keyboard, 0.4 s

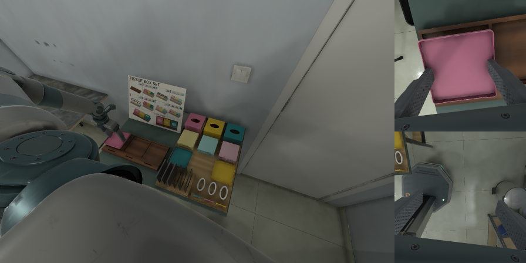R 436 287 12, 0 100 0, 86 0 -52, 128. L -502 778 516, 0 100 0, 94 0 -34, 94. Base. Camera 838, 0 81 59, 100 0 0

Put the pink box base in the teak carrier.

L> d2 r1 s1 z5
